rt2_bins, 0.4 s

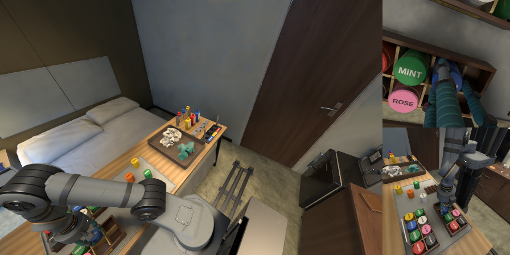R 463 291 86, 0 0 -100, 87 -49 0, 50. Base. Camera -8 102 910, 46 -61 -65, -79 -61 0

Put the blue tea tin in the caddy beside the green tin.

0 128 128 123 128 128 128 174 128 128 128
